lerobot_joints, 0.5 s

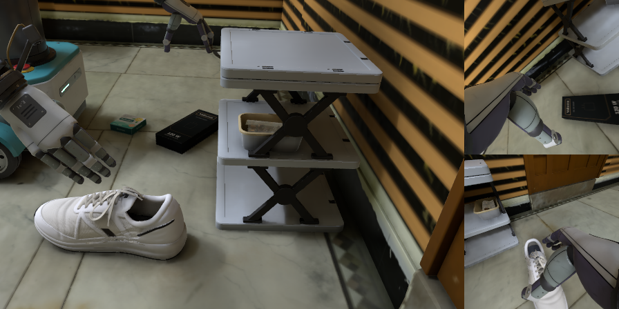R joints -23 37 -4 90 94 8 5, 289 -377 195, 36 48 -80, 66 -74 -15, 93, tips 15 -10 122, 21 103 119, 4 105 123, -13 105 119, -28 102 98. L joints 24 36 -59 107 -20 -60 75, 419 108 228, 0 0 -100, -100 0 0, 93, tips 15 10 122, 21 -103 119, 4 -105 123, -13 -106 119, -28 -102 98. Torso joints 33. Camera 494 -940 528, 5 86 -52, 100 -3 5
{"right_j1.pos": -23.2, "right_j2.pos": 37.0, "right_j3.pos": -4.2, "right_j4.pos": 90.4, "right_j5.pos": 93.8, "right_j6.pos": 8.1, "right_j7.pos": 4.9, "right_grip.pos": 100, "right_thumb_x.pos": 14.9, "right_thumb_y.pos": -9.8, "right_thumb_z.pos": 122.0, "right_index_x.pos": 21.3, "right_index_y.pos": 103.4, "right_index_z.pos": 119.0, "right_middle_x.pos": 3.9, "right_middle_y.pos": 105.1, "right_middle_z.pos": 122.9, "right_ring_x.pos": -12.5, "right_ring_y.pos": 105.4, "right_ring_z.pos": 119.5, "right_little_x.pos": -28.4, "right_little_y.pos": 101.5, "right_little_z.pos": 98.4, "left_j1.pos": 24.5, "left_j2.pos": 36.2, "left_j3.pos": -59.4, "left_j4.pos": 107.3, "left_j5.pos": -19.9, "left_j6.pos": -60.5, "left_j7.pos": 74.7, "left_grip.pos": 100, "left_thumb_x.pos": 15.0, "left_thumb_y.pos": 9.7, "left_thumb_z.pos": 122.0, "left_index_x.pos": 21.3, "left_index_y.pos": -103.4, "left_index_z.pos": 119.1, "left_middle_x.pos": 4.0, "left_middle_y.pos": -104.9, "left_middle_z.pos": 122.9, "left_ring_x.pos": -12.6, "left_ring_y.pos": -105.6, "left_ring_z.pos": 119.4, "left_little_x.pos": -28.4, "left_little_y.pos": -101.5, "left_little_z.pos": 98.4, "t1.pos": 32.9}

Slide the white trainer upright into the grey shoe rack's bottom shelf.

{"right_j1.pos": -13.6, "right_j2.pos": 15.6, "right_j3.pos": -1.7, "right_j4.pos": 81.4, "right_j5.pos": 108.9, "right_j6.pos": 30.4, "right_j7.pos": -6.5, "right_grip.pos": 100, "right_thumb_x.pos": 14.8, "right_thumb_y.pos": -9.7, "right_thumb_z.pos": 122.0, "right_index_x.pos": 21.3, "right_index_y.pos": 103.4, "right_index_z.pos": 119.1, "right_middle_x.pos": 3.9, "right_middle_y.pos": 105.1, "right_middle_z.pos": 122.9, "right_ring_x.pos": -12.6, "right_ring_y.pos": 105.3, "right_ring_z.pos": 119.5, "right_little_x.pos": -28.4, "right_little_y.pos": 101.5, "right_little_z.pos": 98.4, "left_j1.pos": 24.5, "left_j2.pos": 36.1, "left_j3.pos": -59.5, "left_j4.pos": 107.2, "left_j5.pos": -19.9, "left_j6.pos": -60.5, "left_j7.pos": 74.7, "left_grip.pos": 100, "left_thumb_x.pos": 15.0, "left_thumb_y.pos": 9.7, "left_thumb_z.pos": 122.0, "left_index_x.pos": 21.3, "left_index_y.pos": -103.4, "left_index_z.pos": 119.1, "left_middle_x.pos": 4.0, "left_middle_y.pos": -104.9, "left_middle_z.pos": 122.9, "left_ring_x.pos": -12.6, "left_ring_y.pos": -105.6, "left_ring_z.pos": 119.4, "left_little_x.pos": -28.4, "left_little_y.pos": -101.5, "left_little_z.pos": 98.4, "t1.pos": 33.4}
